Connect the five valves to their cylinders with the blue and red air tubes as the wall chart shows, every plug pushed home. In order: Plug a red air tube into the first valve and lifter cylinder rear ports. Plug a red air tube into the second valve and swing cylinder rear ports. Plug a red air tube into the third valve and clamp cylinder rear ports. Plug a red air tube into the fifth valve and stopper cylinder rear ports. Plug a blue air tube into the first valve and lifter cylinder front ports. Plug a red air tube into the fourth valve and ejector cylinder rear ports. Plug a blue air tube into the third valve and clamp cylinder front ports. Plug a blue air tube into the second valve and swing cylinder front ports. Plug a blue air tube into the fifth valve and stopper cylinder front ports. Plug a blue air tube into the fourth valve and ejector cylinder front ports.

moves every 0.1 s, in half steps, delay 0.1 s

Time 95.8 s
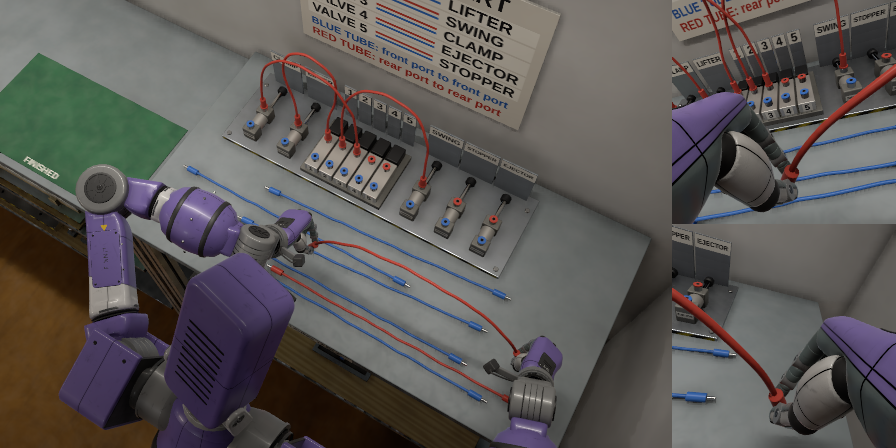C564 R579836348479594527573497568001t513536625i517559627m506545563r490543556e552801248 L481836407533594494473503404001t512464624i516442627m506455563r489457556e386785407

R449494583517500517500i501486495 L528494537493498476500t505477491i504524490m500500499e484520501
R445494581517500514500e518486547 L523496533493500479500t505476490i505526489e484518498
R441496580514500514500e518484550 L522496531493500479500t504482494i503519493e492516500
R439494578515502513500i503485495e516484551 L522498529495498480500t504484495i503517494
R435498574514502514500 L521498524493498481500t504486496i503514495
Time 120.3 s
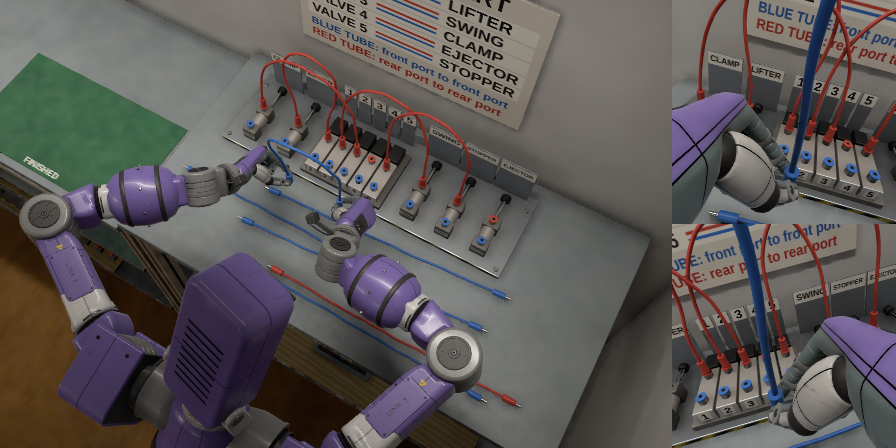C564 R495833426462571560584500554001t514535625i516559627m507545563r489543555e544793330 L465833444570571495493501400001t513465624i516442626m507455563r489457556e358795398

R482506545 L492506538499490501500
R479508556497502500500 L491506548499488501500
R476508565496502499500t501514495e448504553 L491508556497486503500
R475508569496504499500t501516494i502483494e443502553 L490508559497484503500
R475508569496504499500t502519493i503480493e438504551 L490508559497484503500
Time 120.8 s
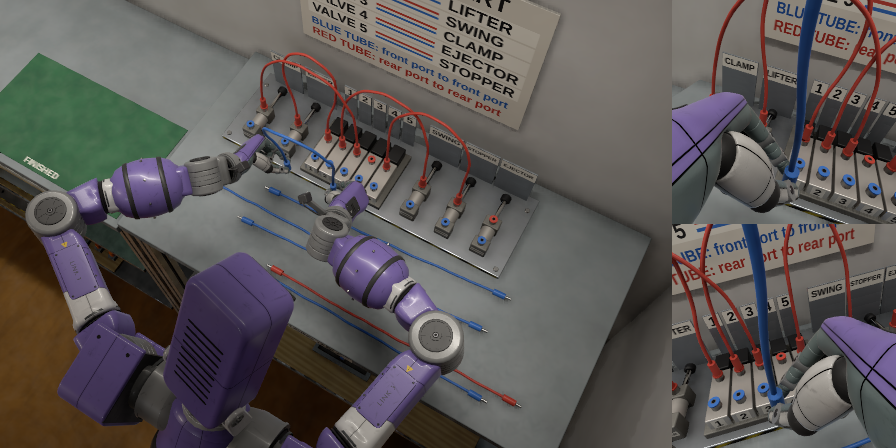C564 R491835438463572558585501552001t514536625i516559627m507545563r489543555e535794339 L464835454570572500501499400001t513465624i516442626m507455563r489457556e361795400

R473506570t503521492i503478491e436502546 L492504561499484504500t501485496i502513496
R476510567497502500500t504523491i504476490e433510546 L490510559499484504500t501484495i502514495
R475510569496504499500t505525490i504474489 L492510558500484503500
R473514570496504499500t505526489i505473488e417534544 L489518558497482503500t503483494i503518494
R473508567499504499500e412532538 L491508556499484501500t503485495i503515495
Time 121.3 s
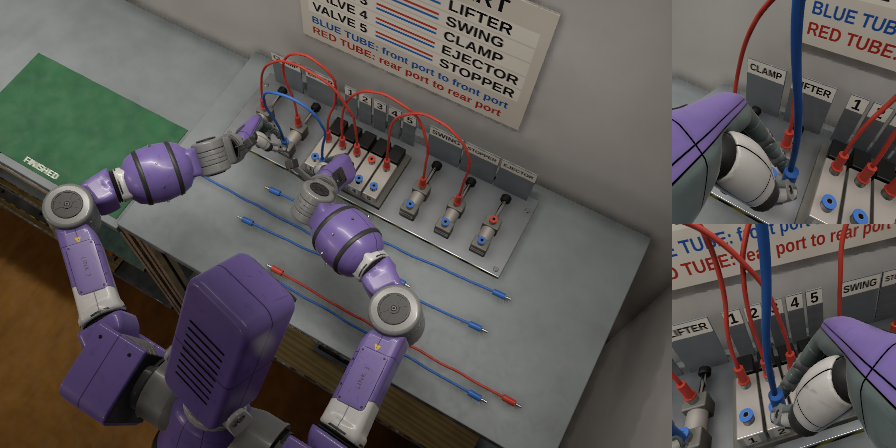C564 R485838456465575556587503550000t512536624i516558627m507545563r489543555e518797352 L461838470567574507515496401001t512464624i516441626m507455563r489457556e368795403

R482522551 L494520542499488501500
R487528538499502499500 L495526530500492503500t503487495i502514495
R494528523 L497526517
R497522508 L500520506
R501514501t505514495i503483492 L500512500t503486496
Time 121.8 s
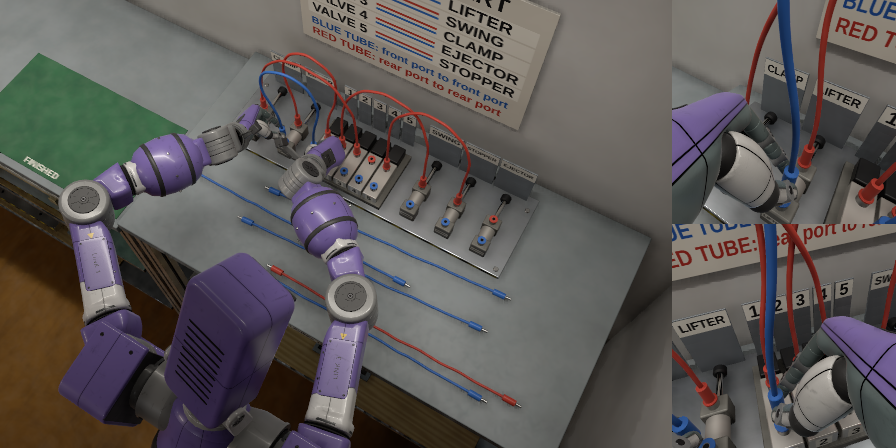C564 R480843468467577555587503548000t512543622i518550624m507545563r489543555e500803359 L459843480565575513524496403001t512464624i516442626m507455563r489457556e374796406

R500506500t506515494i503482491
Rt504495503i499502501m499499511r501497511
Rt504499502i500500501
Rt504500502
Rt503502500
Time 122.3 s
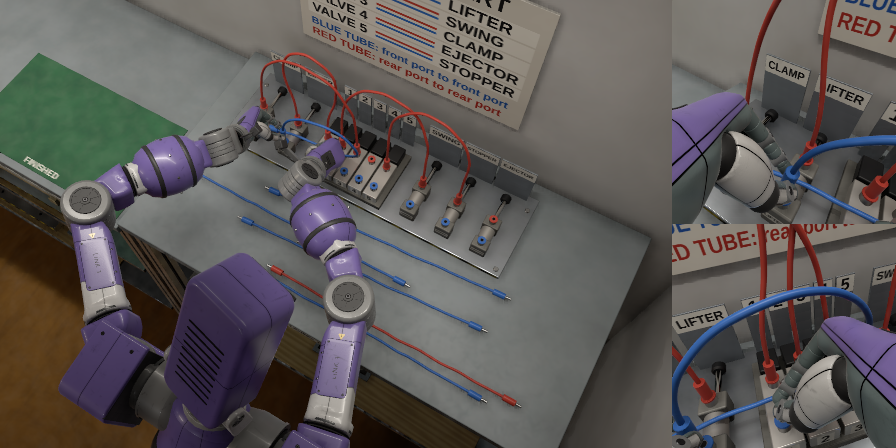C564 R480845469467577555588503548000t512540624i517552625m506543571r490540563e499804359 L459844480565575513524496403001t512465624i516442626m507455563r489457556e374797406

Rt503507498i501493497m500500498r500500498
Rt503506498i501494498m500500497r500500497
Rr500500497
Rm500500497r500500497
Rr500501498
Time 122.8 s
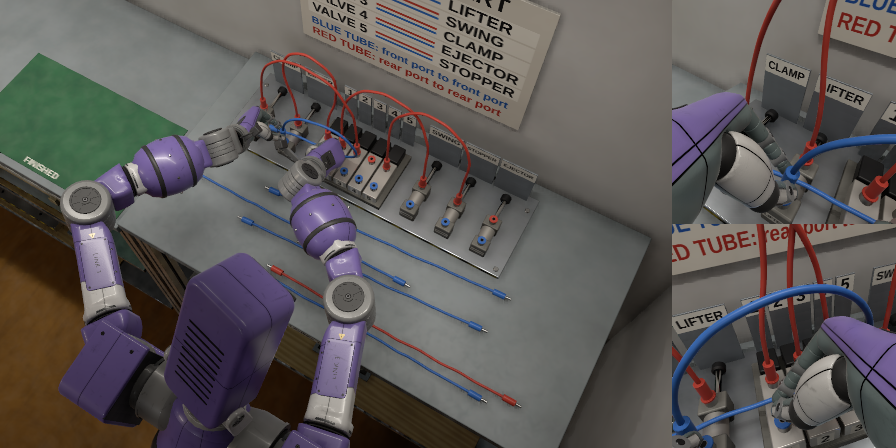C564 R480845469467577555588503548000t513541624i517551626m506544570r490540563e499804359 L459844480565575513524496403001t512465624i516442626m507455563r489457556e374797406

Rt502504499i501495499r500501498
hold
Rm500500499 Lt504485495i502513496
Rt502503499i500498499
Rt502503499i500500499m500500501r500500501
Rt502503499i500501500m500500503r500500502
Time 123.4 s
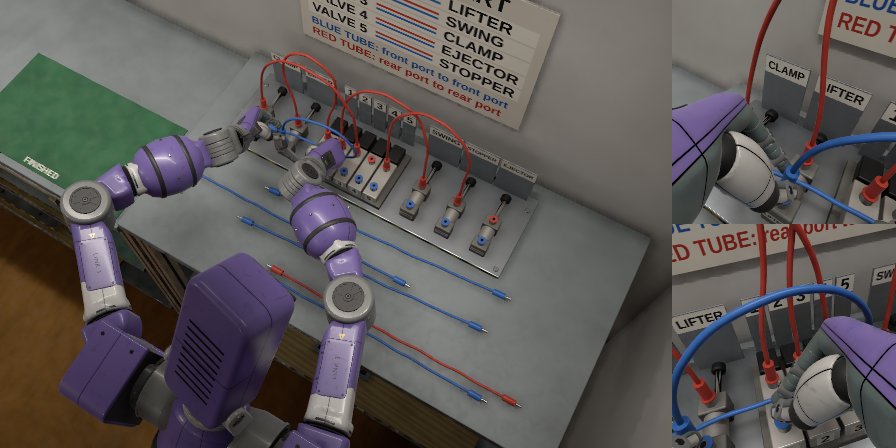C564 R480845469467577555588503548000t513539624i518550625m506544568r490541561e499804359 L459844480565575513524496403001t512464624i516441627m507455563r489457556e374797406

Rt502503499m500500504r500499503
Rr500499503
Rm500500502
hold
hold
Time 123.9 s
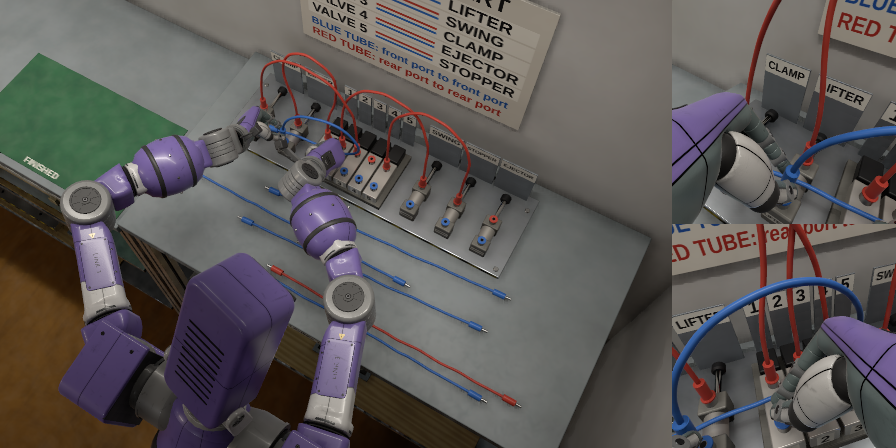C564 R480845469467577555588503548000t513539624i518549625m506543573r490540565e499804359 L459844480565575513524496403001t512464624i515441627m507455563r489457556e374797406

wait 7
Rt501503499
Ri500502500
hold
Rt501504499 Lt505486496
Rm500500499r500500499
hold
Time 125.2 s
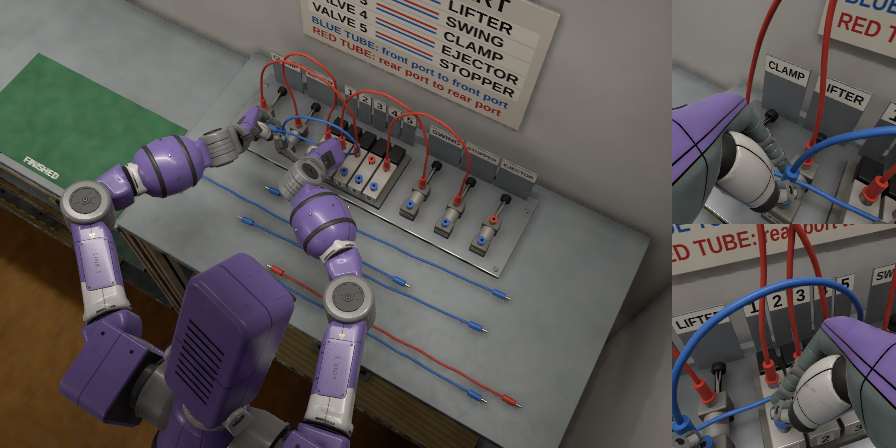C564 R480845469467577555588503548000t513539624i518549625m506543573r490540565e499804359 L459844480565575513524496403001t512464624i515441627m507455563r489457556e374797406

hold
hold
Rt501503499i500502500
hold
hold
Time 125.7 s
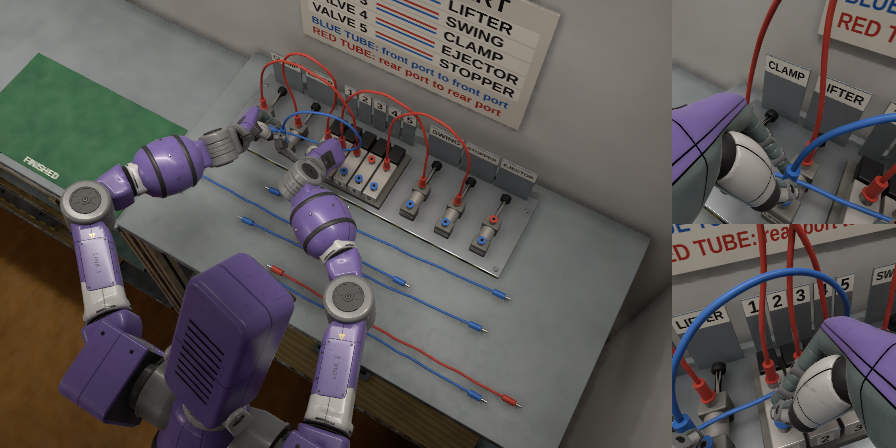C564 R480845469467577555588503548000t513539624i518549625m506543572r490540564e499804359 L459844480565575513524496403001t514464624i515441627m507455563r489457556e374797406

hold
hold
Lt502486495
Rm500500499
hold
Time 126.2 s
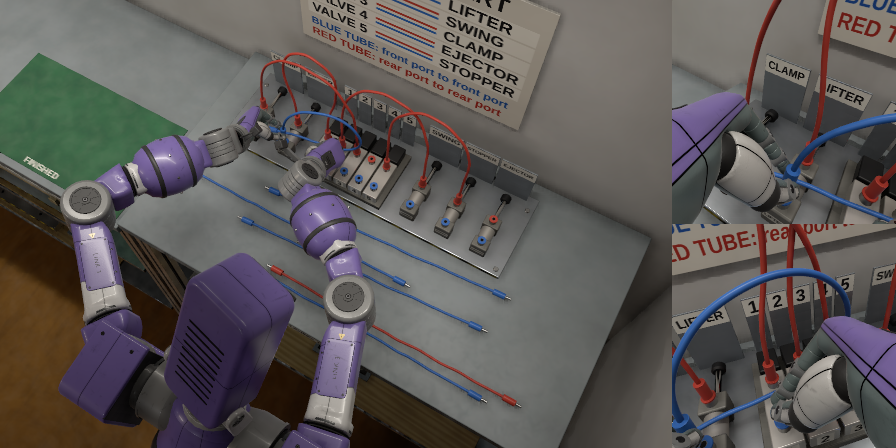C564 R480845469467577555588503548000t513539624i518549625m506543572r490540564e499804359 L459844480565575513524496403001t514464624i515441627m507455563r489457556e374797406

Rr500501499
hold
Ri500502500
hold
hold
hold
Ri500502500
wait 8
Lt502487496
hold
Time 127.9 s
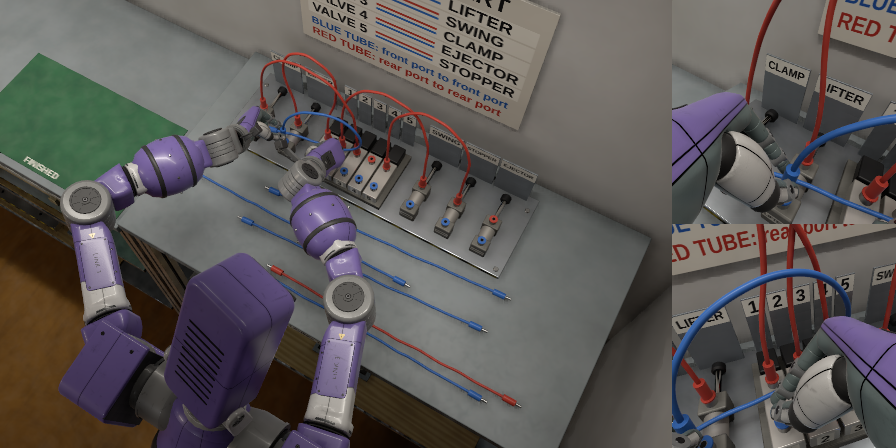C564 R480845469467577555588503548000t513539624i518549625m506543571r490541563e499804359 L459844480565575513524496403001t513464624i515441627m507455563r489457556e374797406

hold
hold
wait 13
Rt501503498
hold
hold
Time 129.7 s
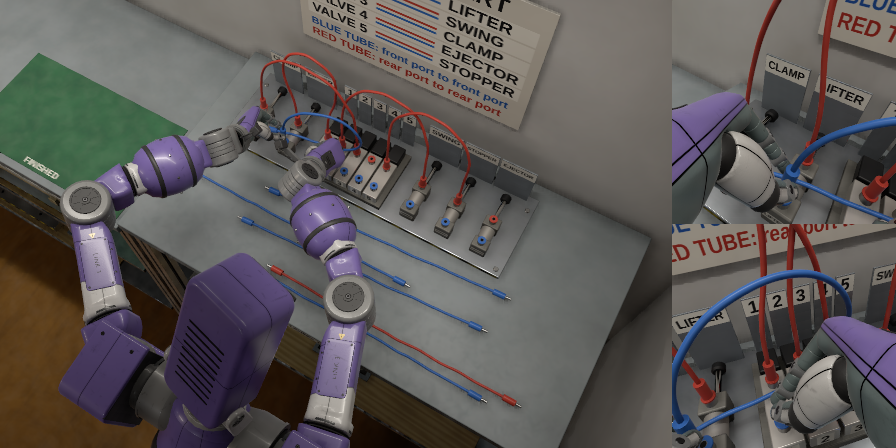C564 R480845469467577555588503548000t513539624i518549625m506543571r490541563e499804359 L459844480565575513524496403001t513464624i515441627m507455563r489457556e374797406

Rt501504499i501501500m500500499r500500499
Rt501501500i500504501
Rt501492501i499514502m500500501r500499501
Rt501482500i498524502m500500503r500499503
Rt501481500i498525501m500500504r500499504
Rt500487500i498516499
Rt500495500i499506498
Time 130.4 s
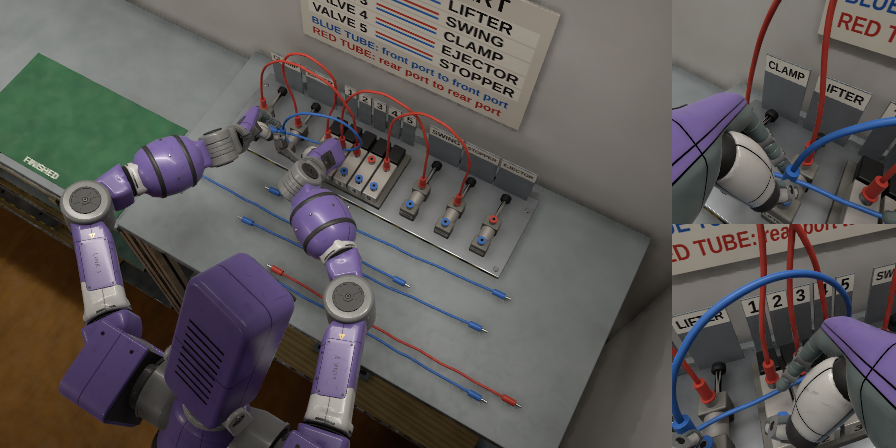C564 R480845469467577555588503548020t514522624i517571627m506543574r490540565e499804359 L459844480565575513524496403001t513464624i515441627m507455563r489457556e374797406

Ri499500499
Rt500501500
R506496492i499499500
R515490478t501502501
R528484459 Lt501486495
R536480443t501501500e588498470
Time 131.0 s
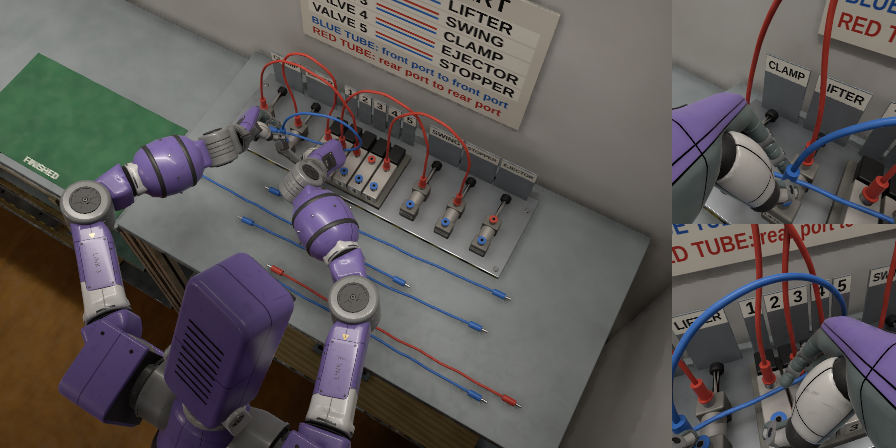C564 R481844467467577555588503548023t514521624i515573626m506543574r490540566e503804358 L459844480565575513524496403001t513464624i515441627m507455563r489457556e374797406

R545480431e595498461 L500494497
R549482424e596494452 L497482494
R551486423e590492444 L493466490e487480496
R551492423e582494441 L492454486t504487496i503515495
R554498420e579496435 L490444481500502503500
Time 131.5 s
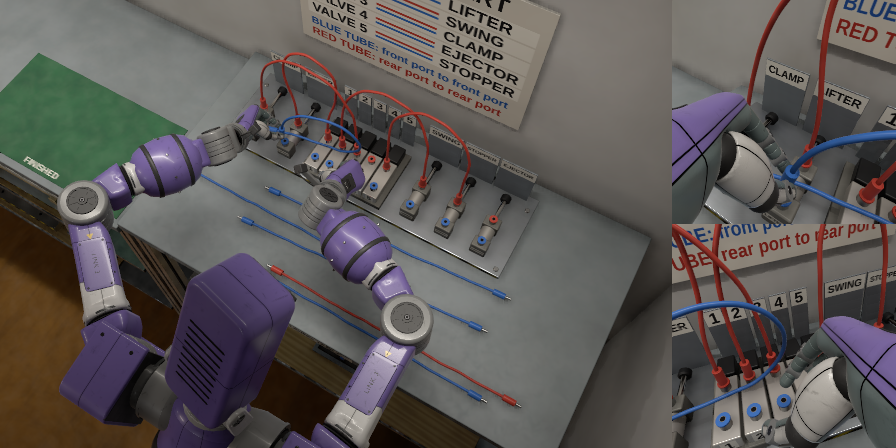C564 R492839450467576556588503548021t515522624i515573626m506543574r490540566e527802347 L459841479564575513524496403000t511464624i515441627m507455563r489457556e372796405

R552504422501500501500e573502432 L489442480501504510500
R555504422e569504428 L492444483502508520500
R557504420501500501500e565504423 L495450486504512530500t504486496
R555504422e559502420 L497456486505514534500t504487496i501514495
R554504423501498501500e552504419 L497460486506514535500
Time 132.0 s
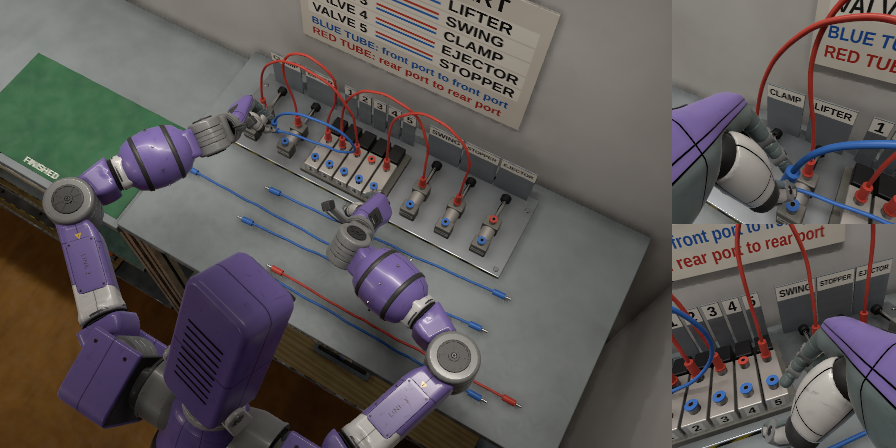C564 R506839429467575557588502548022t515522624i515573626m506543574r490540566e545802329 L456827475555583512520501402000t512464624i517441627m507455563r489457556e371788404

R554502423503498500500e550504410 L496458487506514535500
R554504420503500500500e543504409 L497460486505516537500
R554504420e537502406 L497460486505516537500
R555506422501500501500e531502400 L496462484505514537500
R552502425 L496462484506514535500
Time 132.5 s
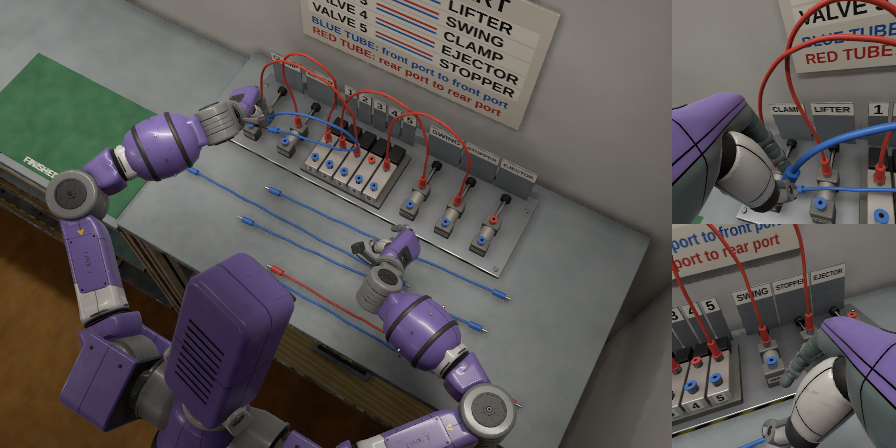C564 R520840409467574559588501548022t515522624i515573626m506543574r490540566e557803306 L454817471528595511504510401001t512464624i516441626m507455563r489457556e376780403

R552502425503500500500 L497460486506514535500
R552504425503500500500 L497464486505514537500
R554504426 L499464484504514535500e525486500
R552502427503500500500 L497462483506514535500e525488500
R546502433 L497464483506514535500e525488500
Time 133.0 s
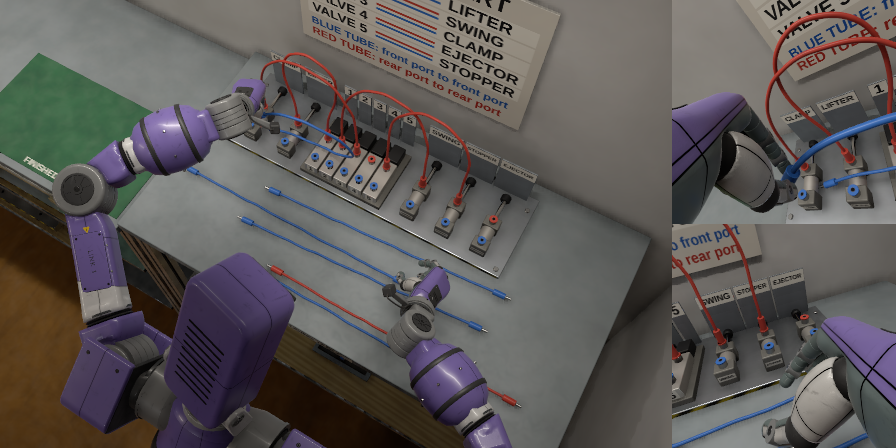C564 R533840389466572561588500548022t515522624i515573626m506543574r490540566e560804280 L452807467498599515487514402001t512464624i516441626m507455563r489457556e382773403

R536502445501500501500 L497462483506514535500e528484500
R526502464 L500466483505514537500e527486499
R516502479501500501500 L502466482505514537500e530492502
L503464480506514535500
L505466479506514535500
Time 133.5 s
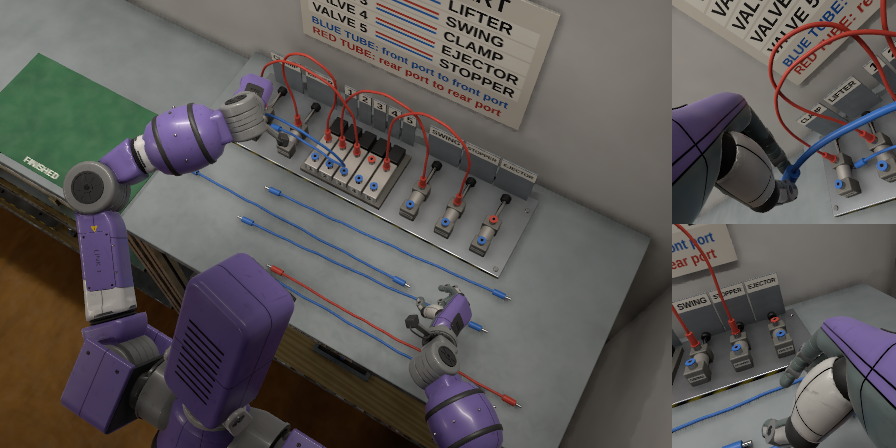C564 R542841376466570562588500548022t515522624i515573626m506543574r490540566e558804262 L451796463466591523469512406001t512464624i516441626m507455563r489457556e390769403

L505466479505514537500
L507468479505514537500
L509466478506514535500
L507468476506514535500
L507468476506514535500
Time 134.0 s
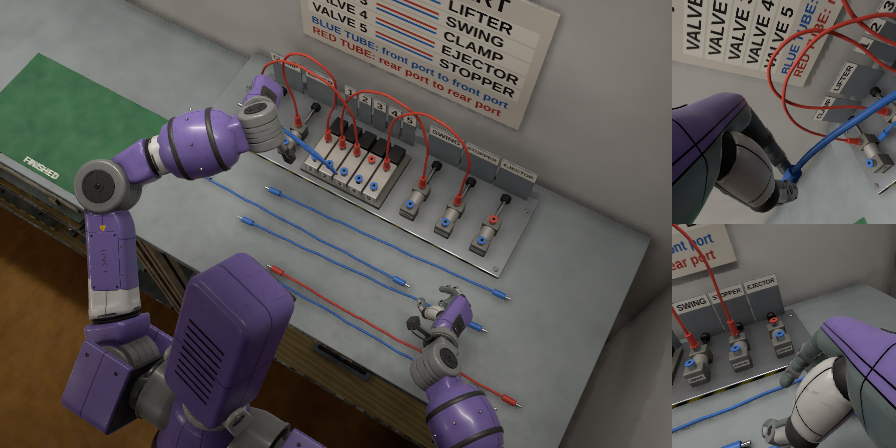C564 R542841376466571562588500548022t515522624i515573626m506543574r490540566e558804262 L451788458445577533455506411001t512464624i516441626m507455563r489457556e395764401

L513458471504510527500
L518444461501504513500e523464478
L522438454e523462475
L523442455e524468476
L523452464500500500500e526476481
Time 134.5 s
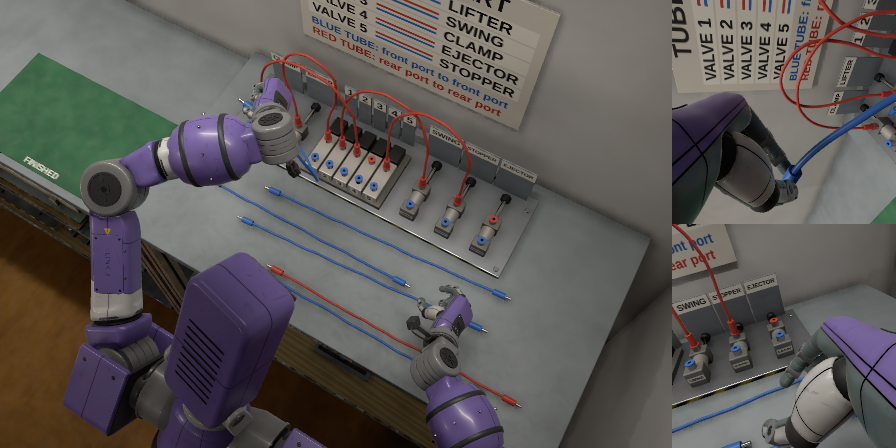C564 R542841376466570562588500548022t515522624i515573626m506543574r490540566e558803262 L454775449434564539449500414001t512464624i516441626m507455563r489457556e401757396

L520460469e524480482
L519466473e520482483
L515474478
L512480483
L509486489
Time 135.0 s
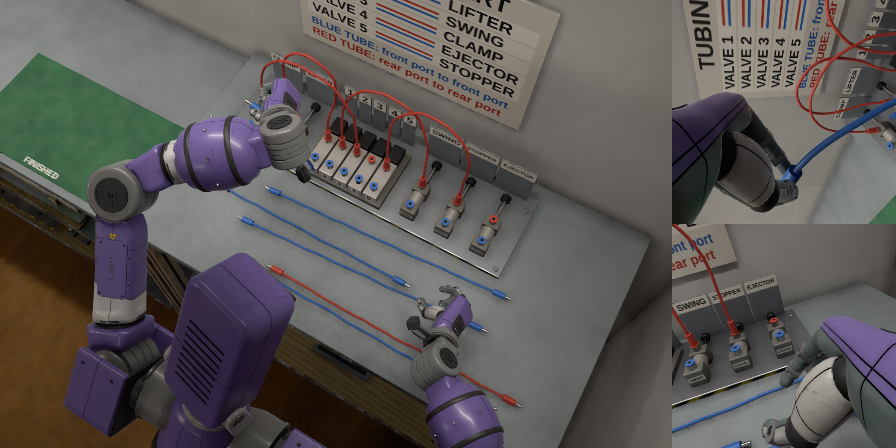C564 R542841376466571562588500548022t515522624i515573626m506543574r490540566e558804262 L459765441434564539449500414001t513464624i516441626m507455563r489457556e407751392

L506492494
L501496499
hold
hold
hold
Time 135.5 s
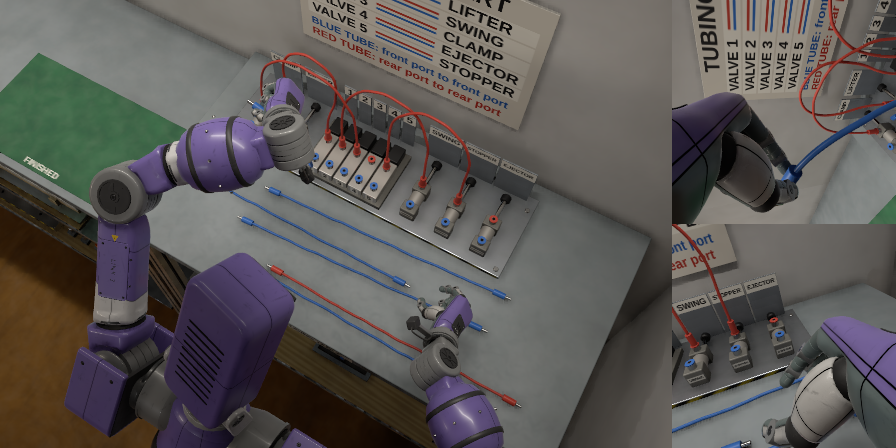C564 R542841376466571562588500548022t515522624i515573626m506543574r490540566e558804262 L461763440434564539449500414001t513464624i516441626m507455563r489457556e408750391

hold
hold
hold
hold
hold
hold
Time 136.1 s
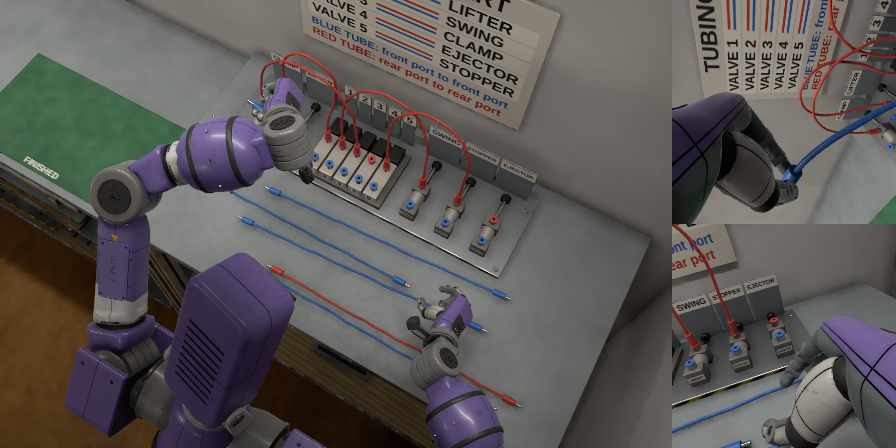C564 R542841376466571562588500548022t515522624i515573626m506543574r490540566e558804262 L461763440434564539449500414001t513464624i516441626m507455563r489457556e408750391

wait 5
L494494503
L489488508
L480482517
L474478522
L467472526
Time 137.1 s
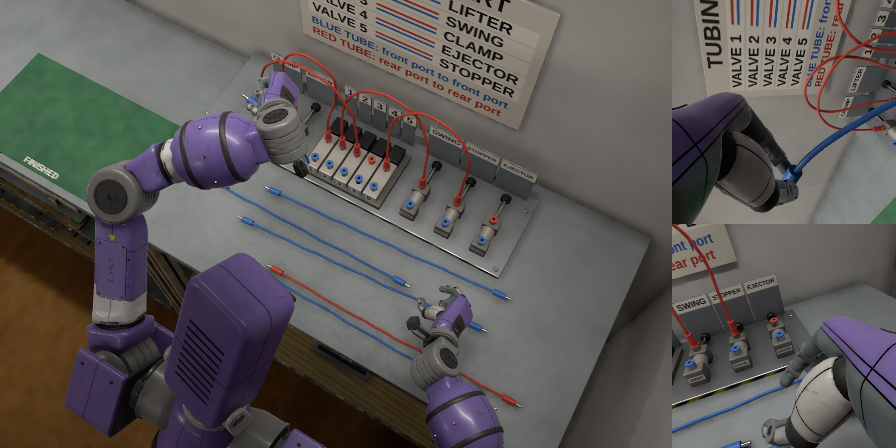C564 R542841376466570562588500548022t515522624i515573626m506543574r490540566e558804262 L458761442434564539449500414001t513464624i516441626m507455563r489457556e407750391

L464468529501502501500
L461464532503500506500
L461466532507500510500t503485495i502514495
L461466532508500511500e489502503
L463466530507500513500t503486496i502513496e490506504
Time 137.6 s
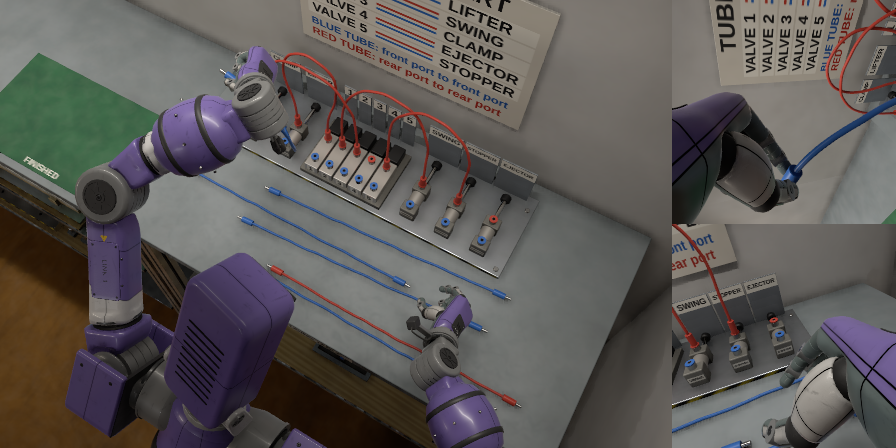C564 R542841376466570562588500548022t515522624i515573626m506543574r490540566e558804262 L448752450432560541448500414001t513464624i516441626m507455563r489457556e403750390

L464462529508500514500e497506506
L470458526508500514500t503485495i503514495e501502501
L476452521508500511500t502487496e509498497
L481446515507500510500t502486495i502516495e517496495
L489442508t503483494i502518494e526490489
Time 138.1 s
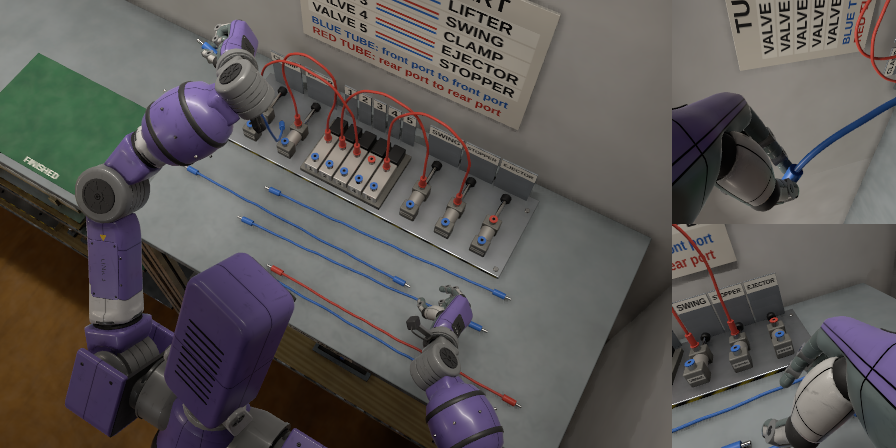C564 R542841376466571562588500548022t515522624i515573626m506543574r490540566e558804262 L439739457425549545449500414000t513464624i516441627m507455563r489457556e404750391

L496440504503500503500t503481493i503520493
L504440496t503479491i504523491
L513444487t504476490i504525489
L526456478t504475489i501527488
L536470468t506479492i500524490
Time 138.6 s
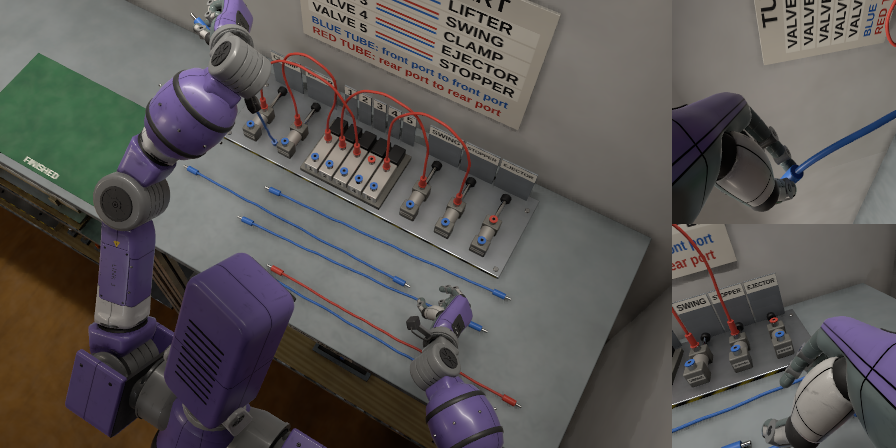C564 R542841376466571562588500548022t515522624i515573626m506543574r490540566e558804262 L440726456425548545449500414000t511462624i518441627m507455563r489457556e413746386

L543486461497500497500t507477491i503526489
L543496458496500493500t507484494i502519493m500499499
L543502458493500487500t506488496i502514495
L542506460492500486500
L540512461492500486500t504487496
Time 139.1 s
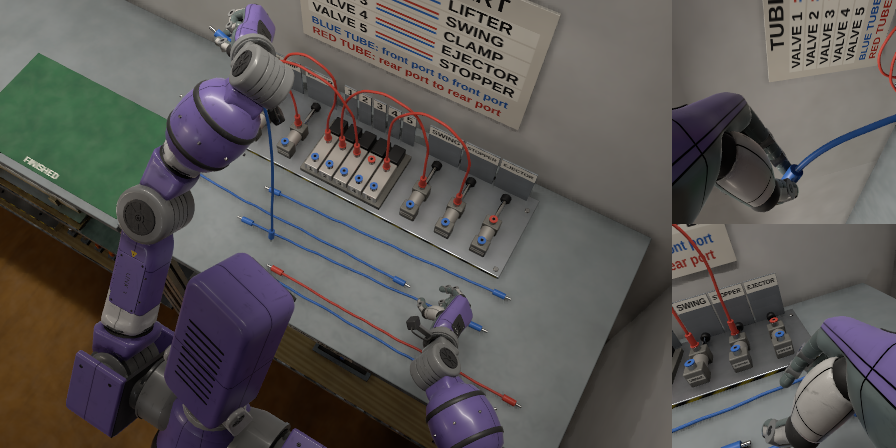C564 R542841376466571562588500548022t515522624i515573626m506543574r490540566e558804262 L451723446428554543449500414001t514464624i515441627m507454562r489457556e424743379

L537518464492500486500
L529524472492500489500
L519530482494500491500
L510530490497500494500t501485495
R500500500 L504528496497500497500
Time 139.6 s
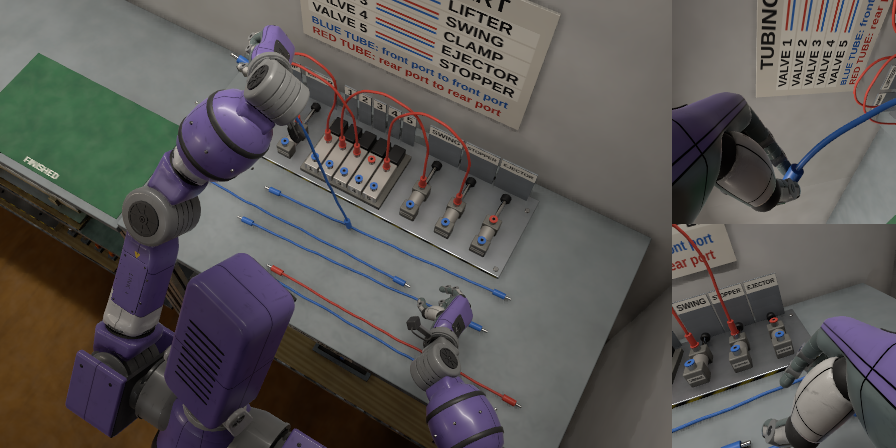C564 R542841376466570562588500548022t515522624i515573626m506543574r490540566e558804262 L459729438434563540448500414001t515464624i516441626m507454562r489457556e426744378

L501522499t501482494i503517494
L500516500499500499500t501486496i502513496
hold
hold
L500500500i502514495
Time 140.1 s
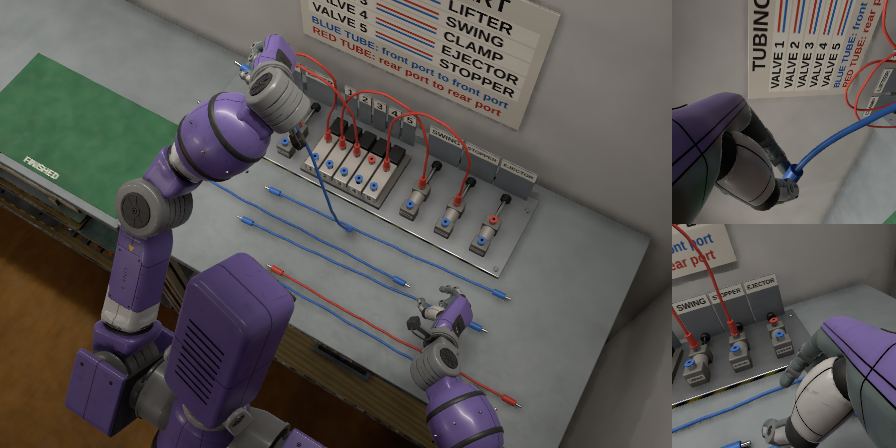C564 R542841376466571562588500548022t515522624i515573626m506543574r490540566e558804262 L459734438434564540448500414001t513463625i515441627m507454562r489457556e422745382

hold
hold
hold
hold
hold
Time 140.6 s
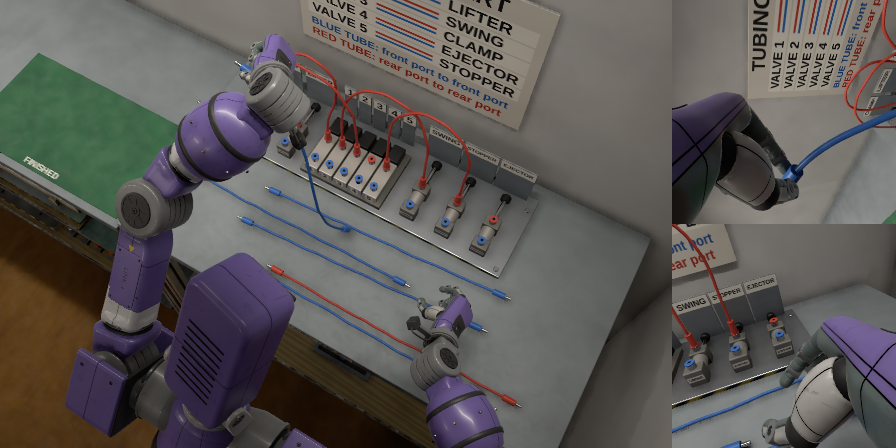C564 R542841376466571562588500548022t515522624i515573626m506543574r490540566e558804262 L460734438434564540448500414001t513464625i516441626m507454562r489457556e422746382

hold
hold
hold
hold
hold
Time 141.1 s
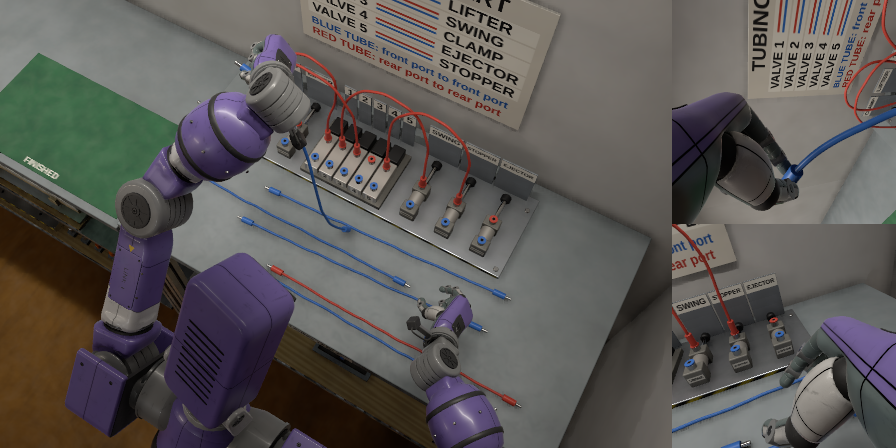C564 R542841376466571562588500548022t515522624i515573626m506543574r490540566e558804262 L460734438434564540448500414001t513464625i516441626m507454562r489457556e422745382

hold
R488506514500494497500t500504501i500495500 L503498500
R477514531503488494500 L504498501
R462524550503482492500t500504500 L507498502
R449528566503476489500t500504499i500495499e511510575 L508498503
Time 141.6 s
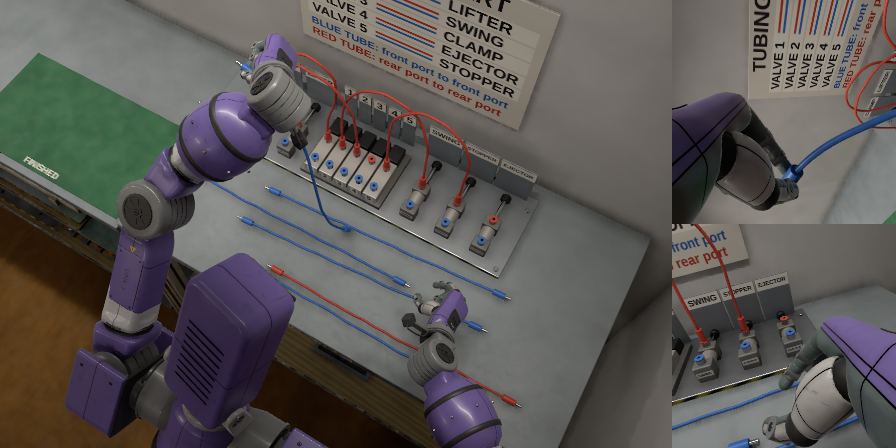C564 R539843380464571561585497553017t515525625i515569626m506543574r490540566e559804265 L460733438434564540448500414001t513464625i516441626m507454562r489457556e423745381

R442532575504474487500t500502500i499499500e510512585 L511498503
R441532580506472486500 L510498504
R439536578504472487500 L511496503
R438534580506472489500 L510494502
R438534580507472487500e486520589 L510496502
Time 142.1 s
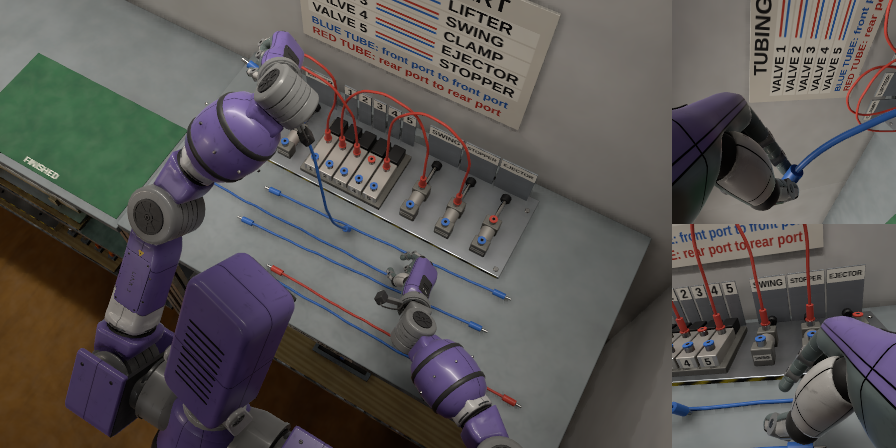C564 R524851400458573554568486572014t515527625i515568626m506543574r490540566e560809287 L463733439434564539448500414001t513464625i516441626m507454562r489457556e427746379

R441534580506472486500 L511496503
R444530574504478490500 L510498504
R451528564503488494500 L508498503
R462520547 L507498502
R474514534
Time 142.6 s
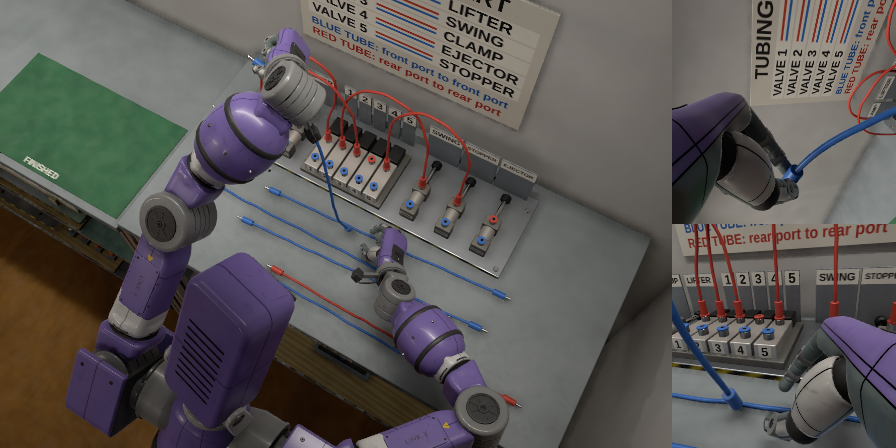C564 R509860418455575548552479583014t515527625i515568626m506543574r490540566e555814309 L465732439434564539448500414001t513464625i516441626m507454562r489457556e432746376

R488506517500500500500
L500498500
Lt501486495
R500500500
hold
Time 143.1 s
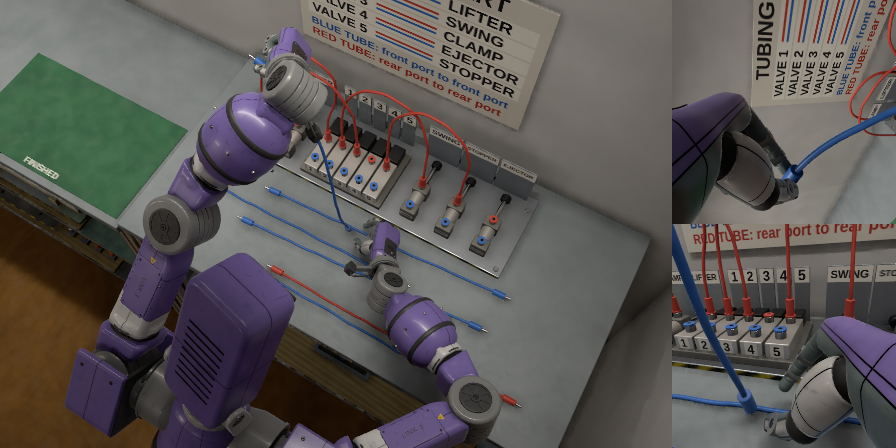C564 R507861422455575548552478583014t515527625i515568626m506543574r490540566e552816314 L466732439434564540448500414001t513464625i516441626m507454562r489457556e434746375

hold
hold
hold
hold
hold
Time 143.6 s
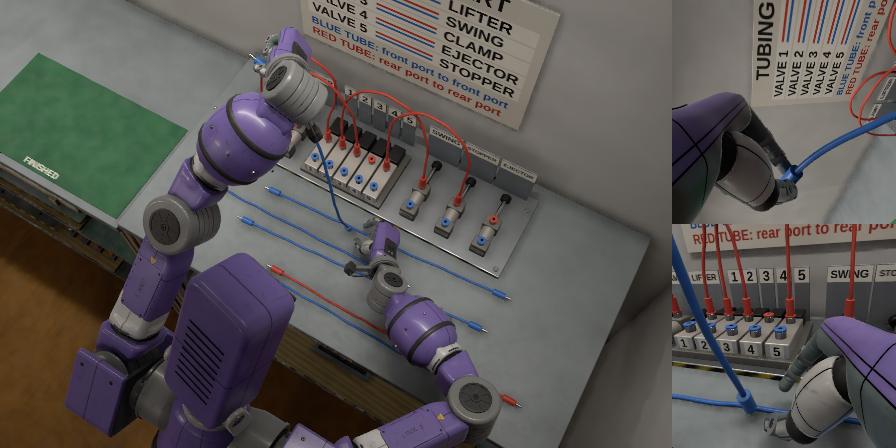C564 R507861422455575548552478583014t515527625i515568626m506543574r490540566e552816314 L466732439434564540448500414001t512463624i516441626m507454562r489457556e434746375

hold
hold
hold
hold
hold
hold
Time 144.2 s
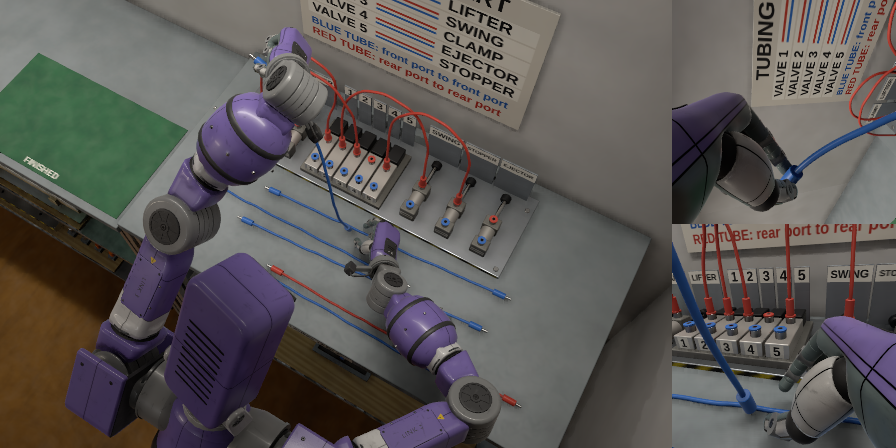C564 R507861422455575548552478583014t515527625i515568626m506543574r490540566e552816314 L466732439434564540448500414001t512463624i516441626m507454562r489457556e434746375

hold
hold
hold
hold
hold
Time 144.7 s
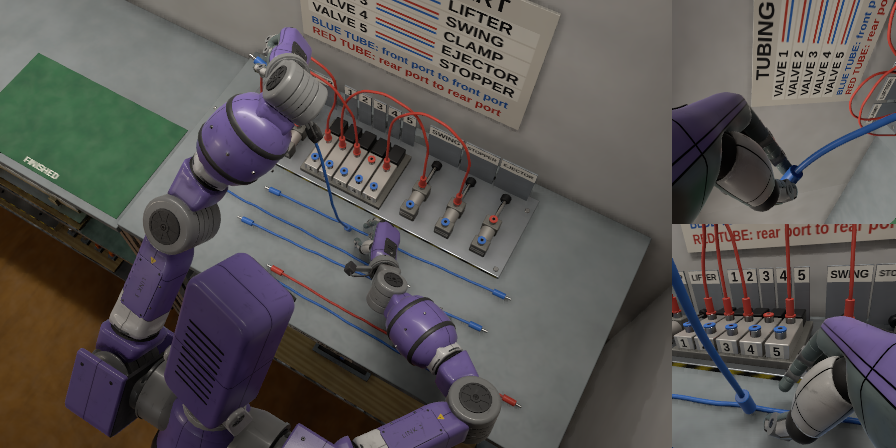C564 R507861422455575548552478583014t515527625i515568626m506543574r490540566e552816314 L466732439434564540448500414001t512463624i516441626m507454562r489457556e434746375

hold
hold
R491504503508500500500
R483506505518498502500
R477510505523498503500
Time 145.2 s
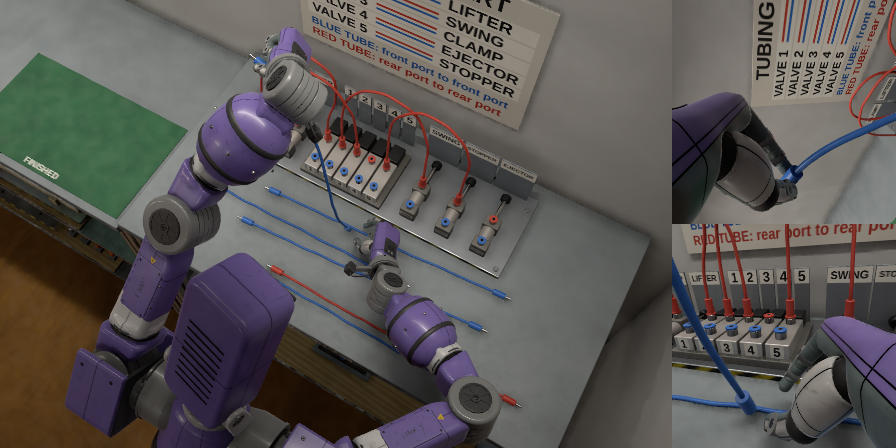C564 R506861422455574550552477582014t515527625i515568626m506543574r490540566e552818314 L466731439434564540448500414001t512463624i516441626m507454562r489457556e434746375

R479510507521498502500
R479506510514498500500e487534501
R477502514e487514515
R481500512e491504517
R489502508 Lt503486495i502513496
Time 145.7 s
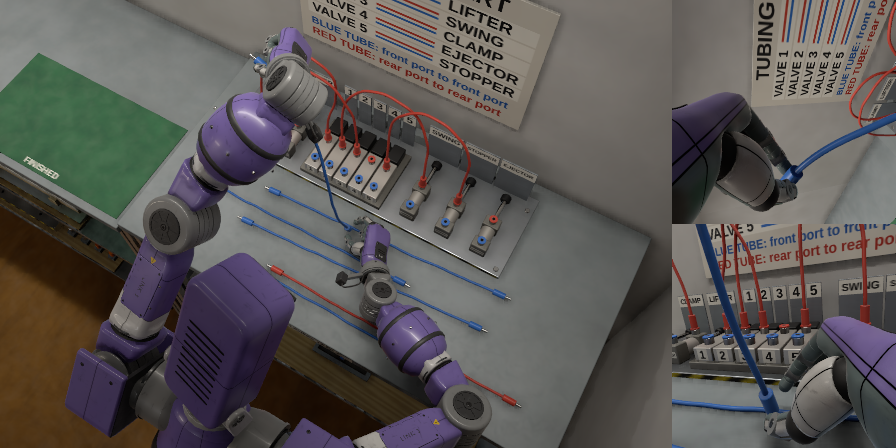C564 R500862425453566559551466579014t515527625i515568626m506543574r490540566e549829314 L466731439434564540448500414001t512463624i516441626m507454562r489457556e434746375

hold
R499498501
hold
hold
Rt500504500i500495500
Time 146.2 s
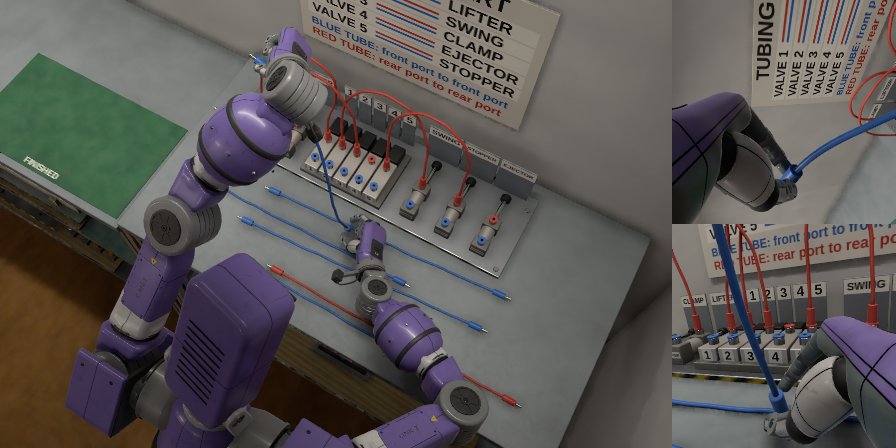C564 R499862426453566559551466579014t515527625i515568626m506543574r490540566e548829315 L466731439434564540448500414000t512463624i515440627m507454562r489457556e434746375

Rt500506500i501493500
Ri501493500
Rt500506500i501493500
Rt500506500i501493500
Rt500506500i501493500
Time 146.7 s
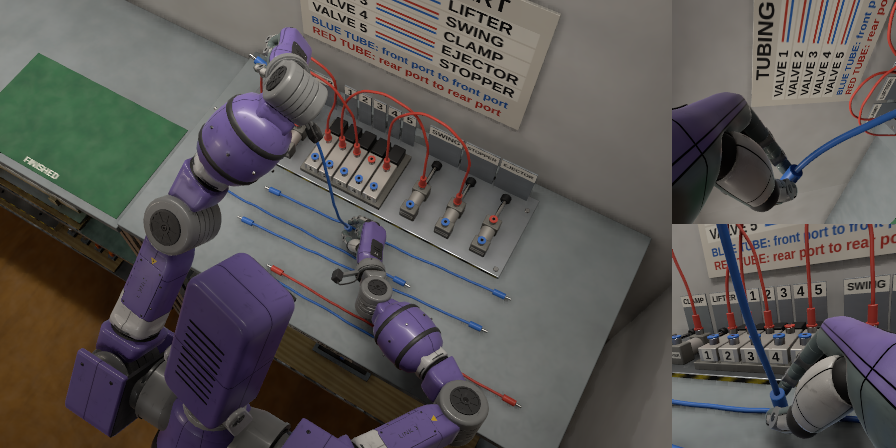C564 R499862426453566559551466579004t515533625i516561626m506543574r490540566e548829315 L466732439434564540448500414000t512463624i515440627m507454562r489457556e434746375

Rt500506498i501493498
Rt501515494i502483493m500500497r500500498
Rt502524490i504475488r500500497
Rt503525489m500500497
Rt503527489i505475489m500500497r500500497
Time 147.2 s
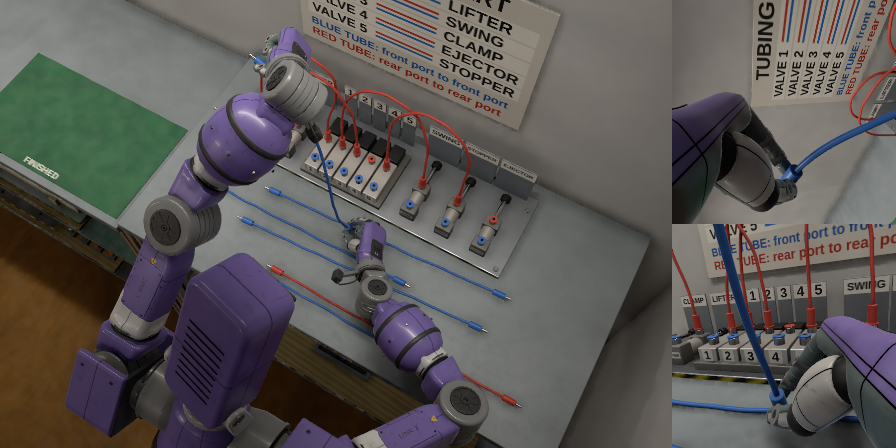C564 R499862426453566559551466579001t515534625i516557626m506544572r490540565e548829315 L466732440434564540448500414000t512463624i515440627m507454562r489457556e434746375

Rt503523491i503479491m500500497r500500497
Rt502515495i502485494m500500497
Rt502512496i501488495m500500497r500500497 Lt504487496i503514496
Ri497487495m500500497
Rt504512496m500500497r500501497
